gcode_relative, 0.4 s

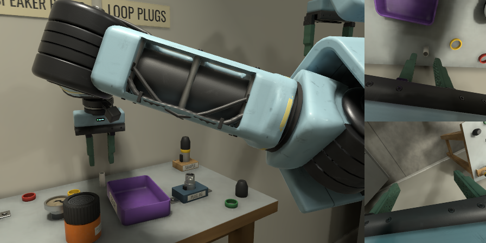R 428 -59 329, 0 0 -100, 0 100 0, 110. L 552 498 71, 9 -1 -100, -3 100 -1, 34. Base. Camera -152 555 298, 92 -35 -19, -36 -93 0

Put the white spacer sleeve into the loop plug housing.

T2 G91 G1 X-0.3 Y0.5 Z-8.7
